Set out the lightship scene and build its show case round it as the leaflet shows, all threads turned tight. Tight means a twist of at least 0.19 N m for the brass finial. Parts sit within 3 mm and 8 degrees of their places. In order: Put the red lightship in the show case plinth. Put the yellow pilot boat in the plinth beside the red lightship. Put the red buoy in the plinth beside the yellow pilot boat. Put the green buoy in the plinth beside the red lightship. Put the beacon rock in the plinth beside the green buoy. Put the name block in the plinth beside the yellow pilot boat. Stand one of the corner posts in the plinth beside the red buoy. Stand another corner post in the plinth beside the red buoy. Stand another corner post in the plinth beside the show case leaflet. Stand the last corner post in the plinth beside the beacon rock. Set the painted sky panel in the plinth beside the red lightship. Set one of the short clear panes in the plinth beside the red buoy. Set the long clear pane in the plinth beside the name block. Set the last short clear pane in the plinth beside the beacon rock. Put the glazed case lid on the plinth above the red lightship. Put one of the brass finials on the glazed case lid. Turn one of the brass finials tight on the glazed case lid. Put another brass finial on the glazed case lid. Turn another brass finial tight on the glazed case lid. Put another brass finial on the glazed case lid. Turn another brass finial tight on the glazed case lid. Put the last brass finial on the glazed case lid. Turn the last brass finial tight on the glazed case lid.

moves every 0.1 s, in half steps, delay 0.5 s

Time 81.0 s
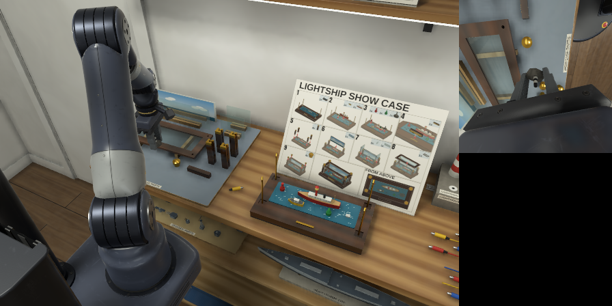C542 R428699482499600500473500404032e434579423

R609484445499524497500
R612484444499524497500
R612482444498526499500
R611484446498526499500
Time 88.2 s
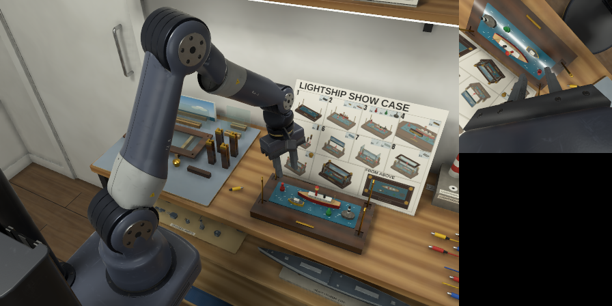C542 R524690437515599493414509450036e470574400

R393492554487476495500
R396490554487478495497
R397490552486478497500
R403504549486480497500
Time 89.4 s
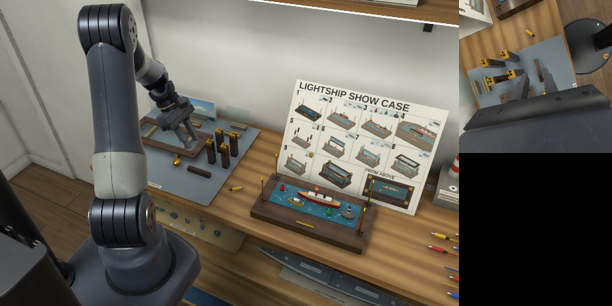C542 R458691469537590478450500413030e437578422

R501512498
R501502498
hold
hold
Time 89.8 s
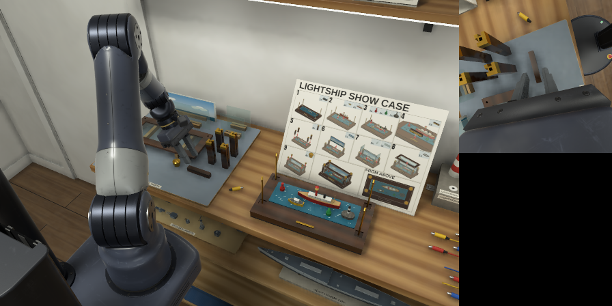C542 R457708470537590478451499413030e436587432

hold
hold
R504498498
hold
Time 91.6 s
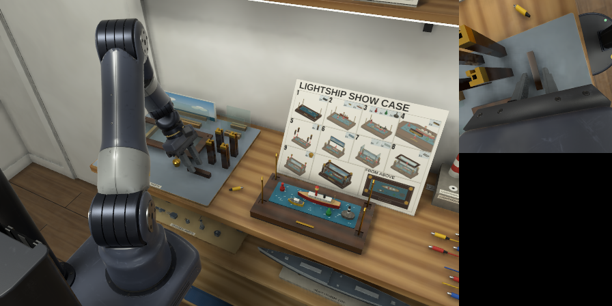C542 R459715469537590478451499413030e437591436

R501498498500498500470
hold
hold
hold
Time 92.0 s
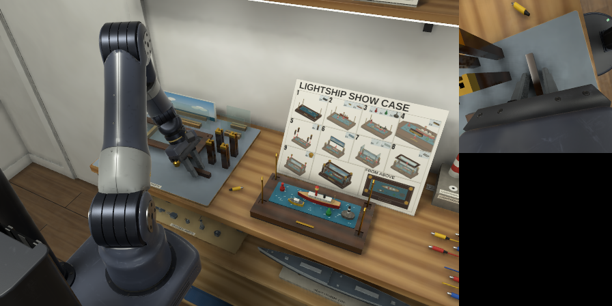C542 R461719468538590479451500413030e438593438

hold
hold
hold
hold
R501482498
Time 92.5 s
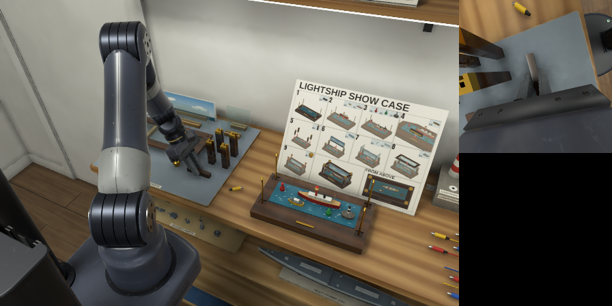C542 R461719468538590479452500412014e438593438

R501462498
R501436498
R502414497499500502500
R511400488497490505500
R523400479494476510500
R540422465490458522500
R556448454486440529500
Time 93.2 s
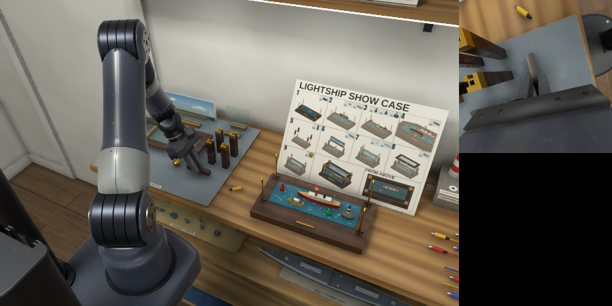C542 R461715468538590479452500412013e438590436

R566470448488428530500
R566486448490426529500
R565492447491424527500
R564492449494424527500
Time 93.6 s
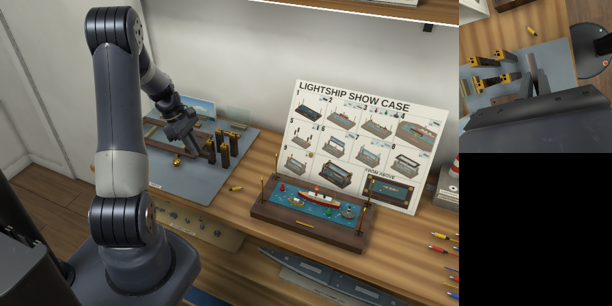C542 R463695466536591481461496408013e439578422

R564492449497424526500
R564492449501422523500
R564490449504422521500
R563490446506422522500
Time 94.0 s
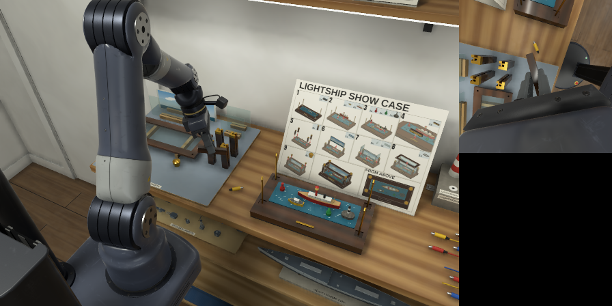C542 R477687456522597487512484402013e447570407

R564492449508422518500
R564492449512422516500
R564490449514422515500
R562490448517422514500
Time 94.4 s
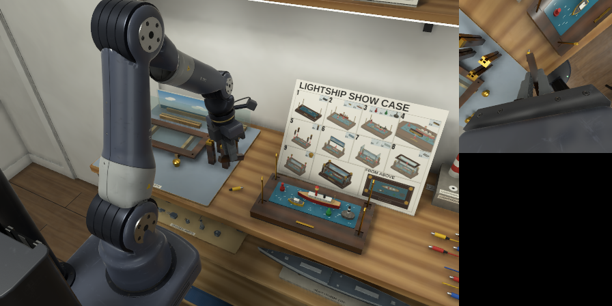C542 R489686447510599494560489421013e454568397

R564490449520422514500
R561492449523424513500
R562492448526424510500
R564492449530424508500
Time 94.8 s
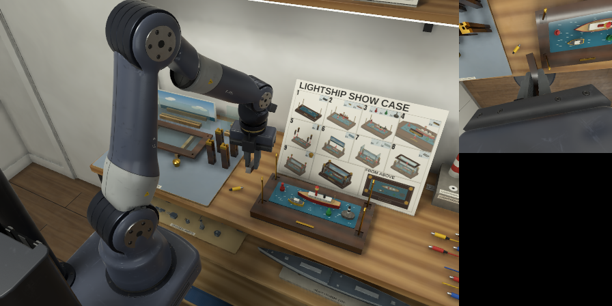C542 R505684434493600503597507475013e462568391

R564498449531426506500
R560512451532430504500
R545540461528446504500
R531564474520464502500
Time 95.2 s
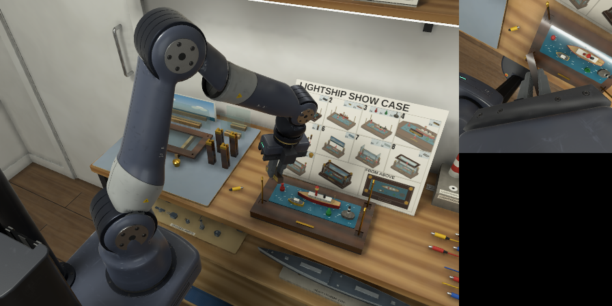C542 R519682424478597511593517534013e473571388

R514576487510482499500
R502578497
R497576501
R499572502
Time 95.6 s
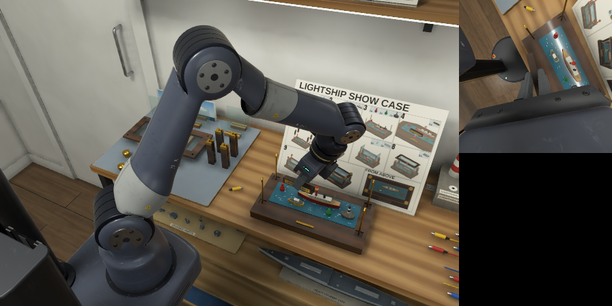C542 R533682413465592518559507580013e487579383

R498558499
R498538499500500500500
R498518499
hold
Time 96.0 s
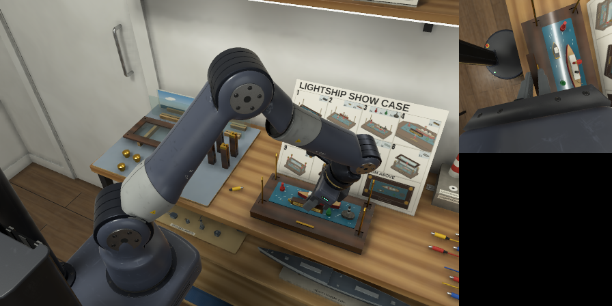C542 R537698409461590520545500589013e499588383

hold
R498498499
hold
R497500501
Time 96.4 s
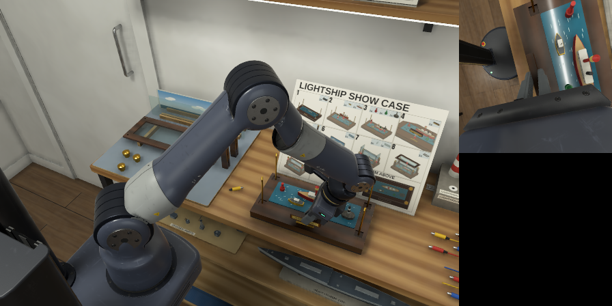C542 R537710409461590520545500589013e505595385

hold
hold
hold
hold
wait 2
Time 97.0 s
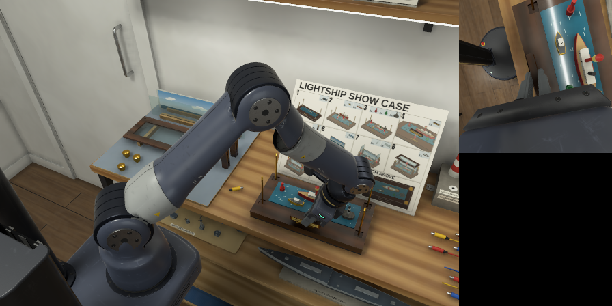C542 R537711410461590520545500589013e506595385

R497506501
R496512502
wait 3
R500504500
R500508500
R500508500
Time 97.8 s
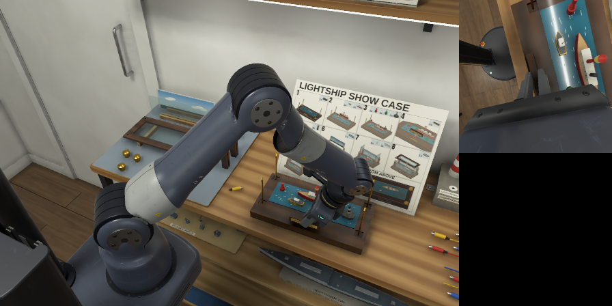C542 R537713410461590520545500589013e506596385

R498510499
hold
hold
R498504499500500500510
hold
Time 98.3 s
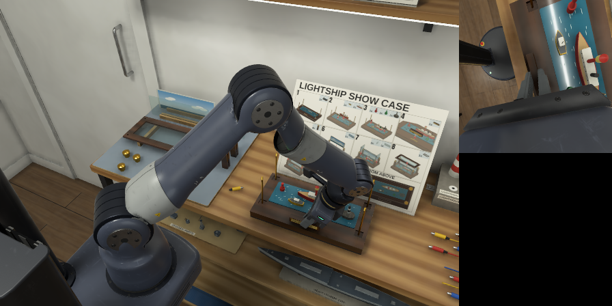C542 R537714410461590520545500589013e507597385

hold
hold
R498490499
R498474499
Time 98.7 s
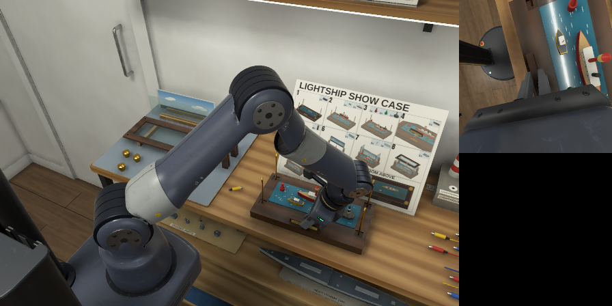C542 R537715410461590520545500589013e507597385

R500448500
R499422502
R495404504498502499500
R488396509496506500500
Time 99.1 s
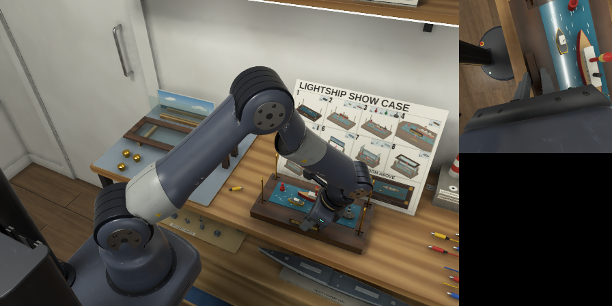C542 R537715410461590520545500589023e507598385

R474408529489518499503
R454436557480536498500
R438468577476548498503
R427494588475554495500
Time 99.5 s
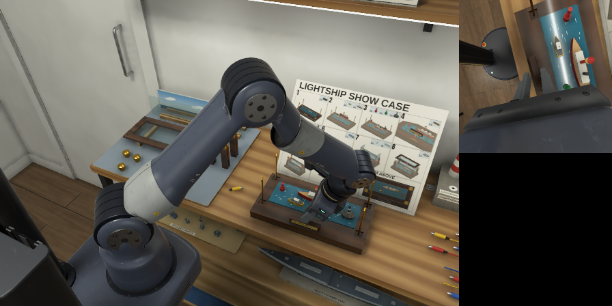C542 R537704410461590520545500589023e502592384

R425508591474560492500
R425510591476562493500
R424510593479562493504
R425510591480562491500
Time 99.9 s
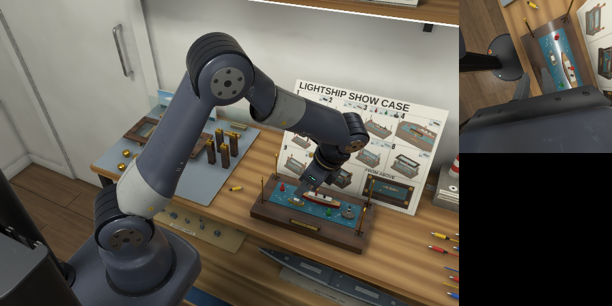C542 R531686417465592518558506581026e488580386

R425510591481562489500
R424510593484564488500
R426510589488564489503
R431508585490560490500
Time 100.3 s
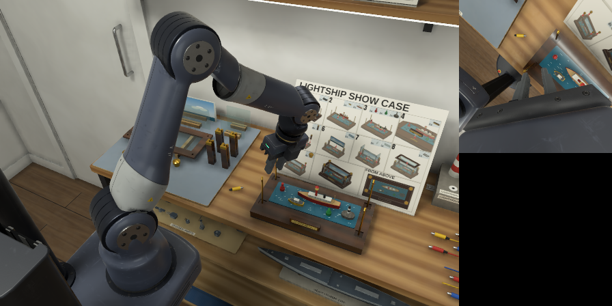C542 R517686434475596513584515552027e475574394

R440508574492552491500
R454508557493542492500
R470512536497528494500
R486522517499514497500
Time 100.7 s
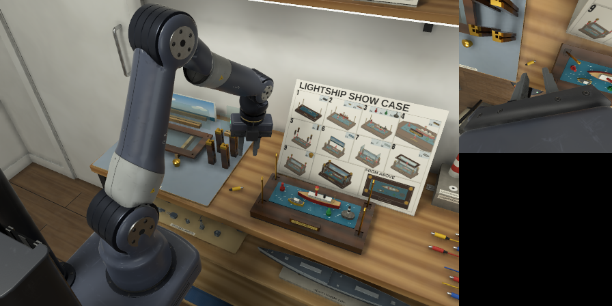C542 R498689457489599505599511499031e465574405

R495522504500506500500
hold
hold
R499498497
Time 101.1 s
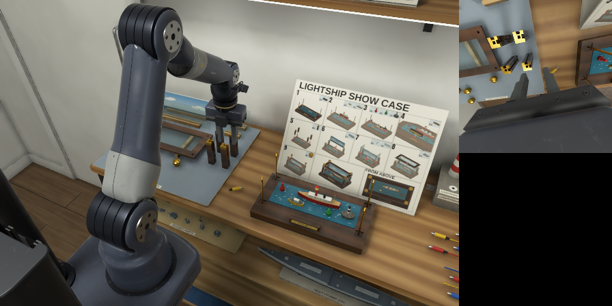C542 R486690471497600501593503464034e458577415

hold
hold
hold
R502500497
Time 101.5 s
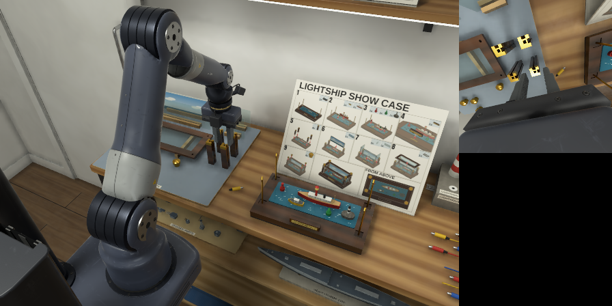C542 R483694475500600499589500454034e458579418

hold
hold
hold
hold
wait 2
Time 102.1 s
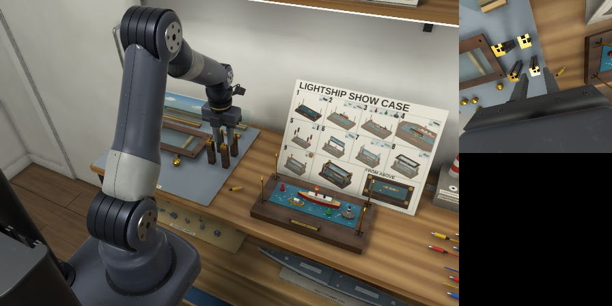C542 R483694475499600499589500455034e458579418

R500510500
R499524502
R497532501
R498532499
R499528497
R499522497
R501512498
hold
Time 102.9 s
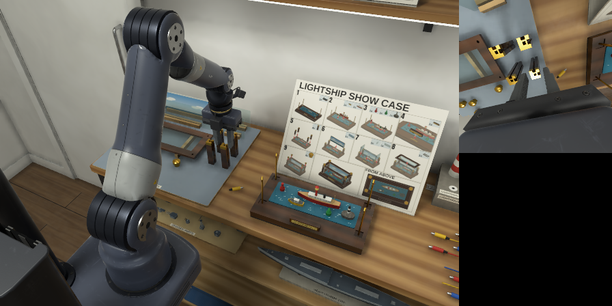C542 R483698476499600499589500455034e459580420

hold
R499498497502500501466
hold
hold
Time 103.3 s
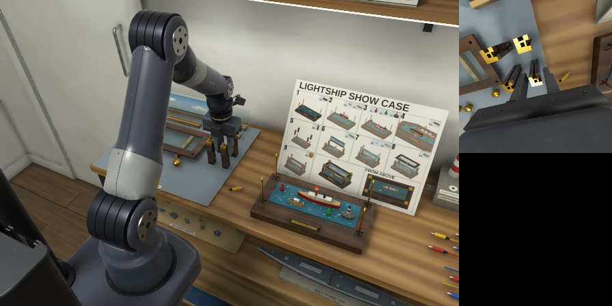C542 R482704475499600499589500454034e460583423

hold
hold
hold
R500484500
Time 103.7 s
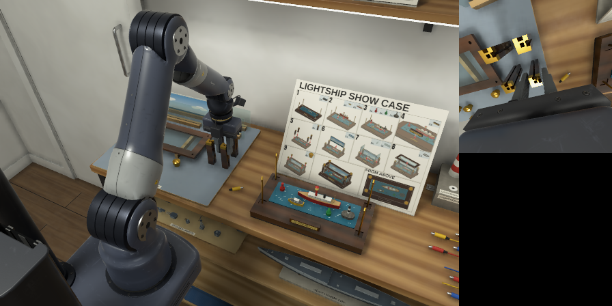C542 R482704475499600500589501454023e460583423

R500468500
R501464498
R502466497
R503456495
R505444491
R512448475
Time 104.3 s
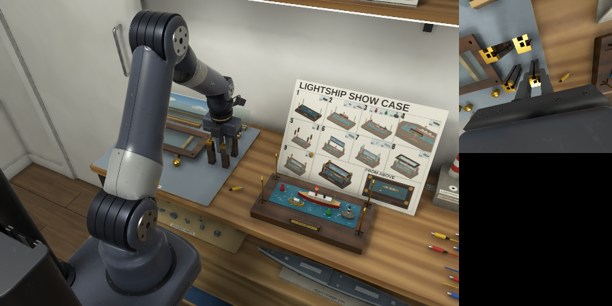C542 R482704475499600500589501454020e460583423

R524456454
R538458432
R550456416
R556454405499500497500
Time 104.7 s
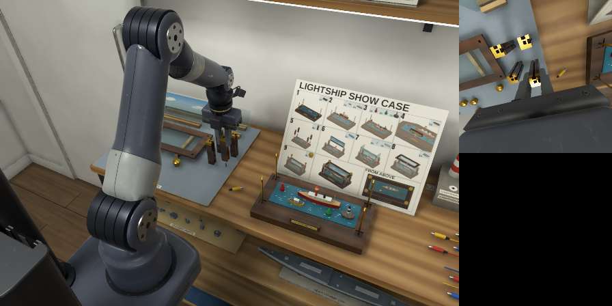C542 R483695475499600500589501455020e458579418

R559452400
R559452400
R556454405
R545462420
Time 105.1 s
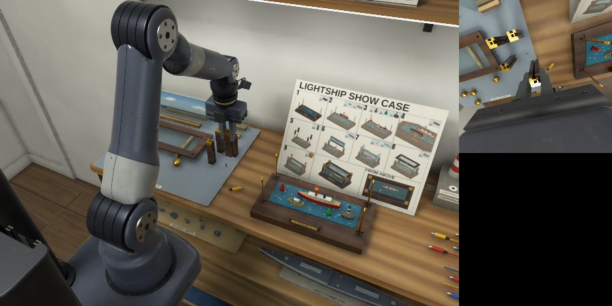C542 R488684466499600500589501455020e457573408

R535476439
R523496463
R511514481
R504516493
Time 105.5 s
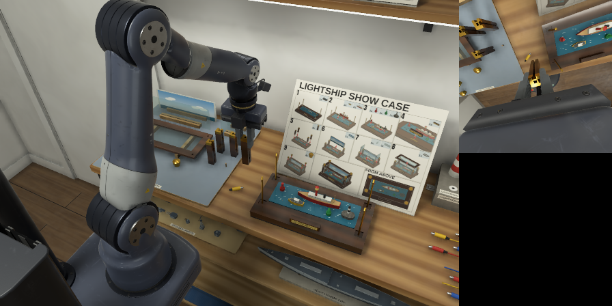C542 R499675448500600501589501455020e456567393

hold
hold
hold
hold
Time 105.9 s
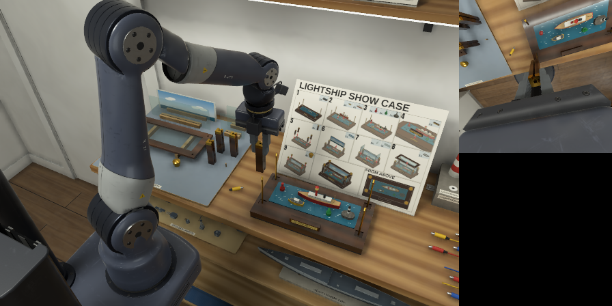C542 R509669432500600501589500455020e455565385

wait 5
R498508499
R497516498
R498518499
R500518500
R500522500
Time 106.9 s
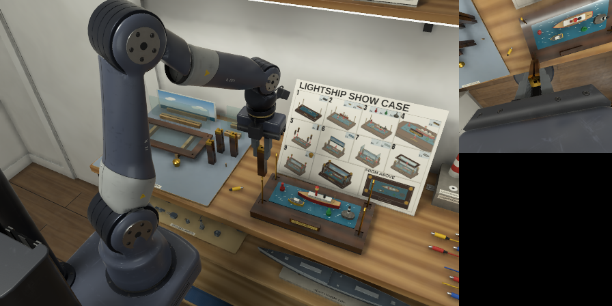C542 R510671431500600500589500455020e456565386

R500526500
R500540500
R498552499
R498558499
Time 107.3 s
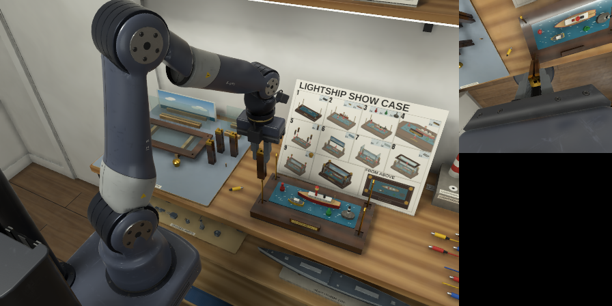C542 R509674431500600500589500455020e457566387

R498558499
R498556499
R497550501
R497540501
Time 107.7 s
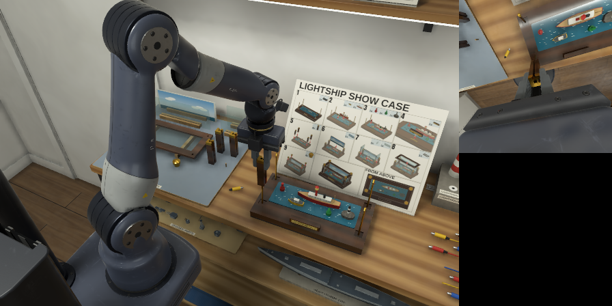C542 R509682431500600500589500455020e460567390

R497530501
R497522501502498501500
R497518501
hold
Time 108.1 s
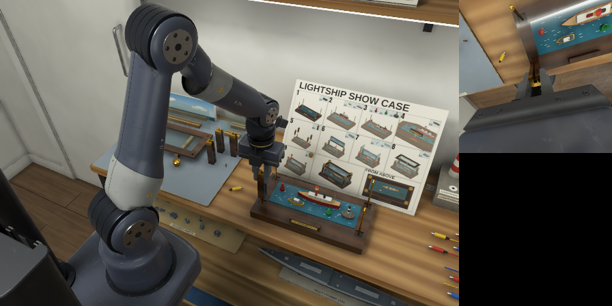C542 R509694431500600500589500454020e467571395

hold
R496504500500500500510
hold
hold
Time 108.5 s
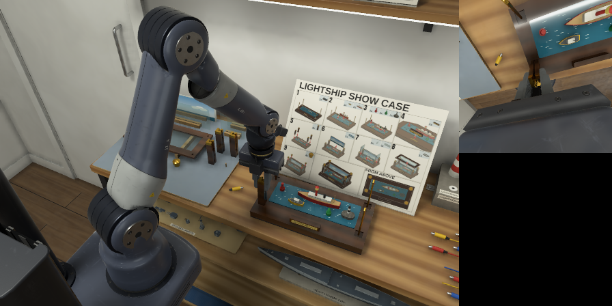C542 R510701431500600500589500455020e471574399

hold
R501494498
R501482498
R500466500
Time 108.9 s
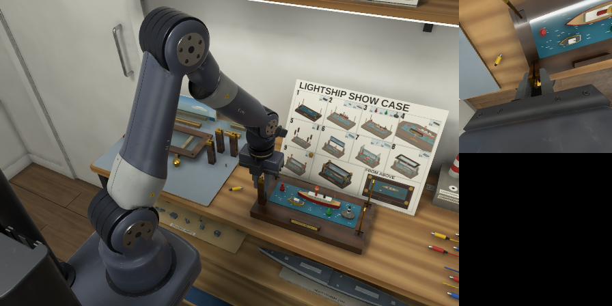C542 R509701431500600500589500455025e472574399

R498444503
R496430511
R488442537
R481466563499502502503
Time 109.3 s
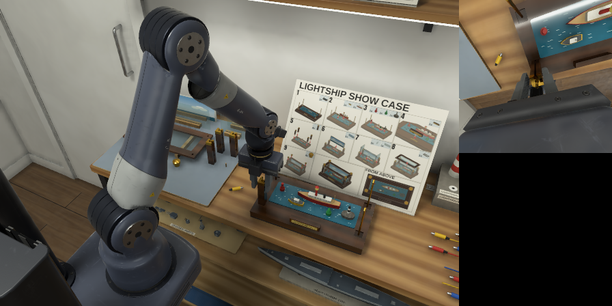C542 R509701431500600500589500455030e471574399

R474492586
R467510599
R465518607
R465520611
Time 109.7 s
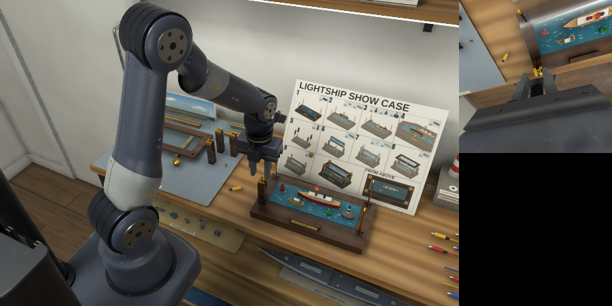C542 R508689434500600501589500455030e465570394

R465520611
R464520608
R468518597502500501503
R473516584
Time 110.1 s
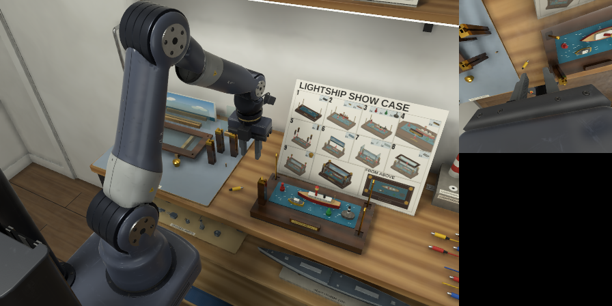C542 R502688453500600500589500454033e463572402

R480510560
R487506539
R496502516
R498500503
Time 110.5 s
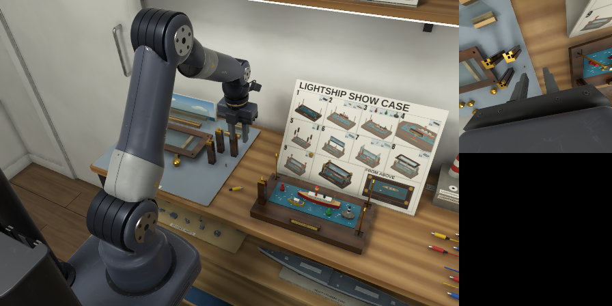C542 R494692477500600499589500455033e463580417

hold
hold
hold
hold
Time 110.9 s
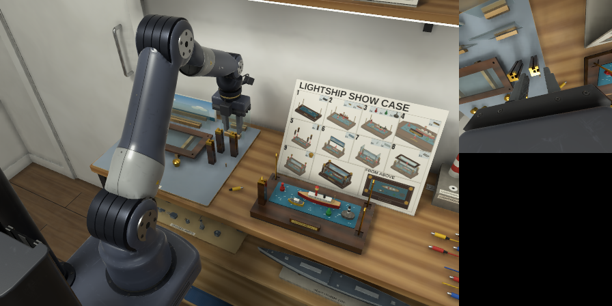C542 R490694489499600499589500454036e462586426

hold
R500510496
R500524496
R499532497
R499532497
R499530497
R501522498
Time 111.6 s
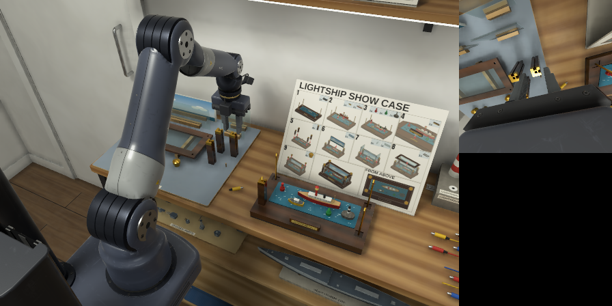C542 R490694490499600500589501455036e462587427

R499512497
hold
hold
R501498498500500500464
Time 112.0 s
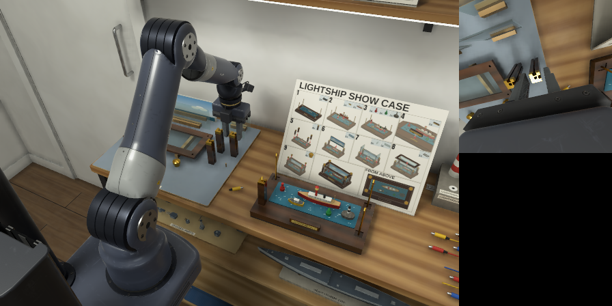C542 R489702489499600500589501454036e463589429

hold
hold
hold
hold
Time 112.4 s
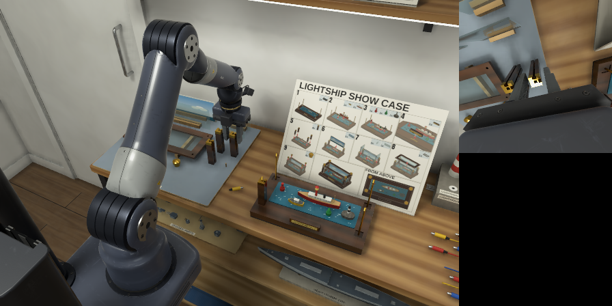C542 R489704489499600500589501454036e464591430

hold
hold
hold
R501484498
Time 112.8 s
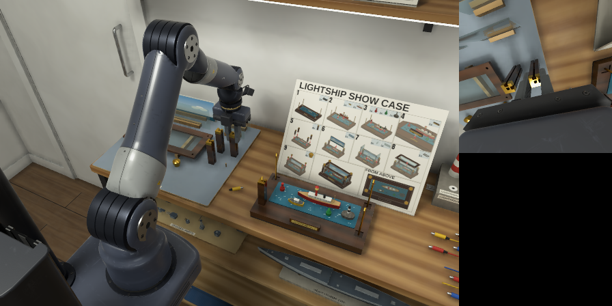C542 R490704489499600500589501454020e464591430

R501470498
R499466497
R499468497
R499460497
R503450495500504500500
R513448485500518500500
R524454470500536500500
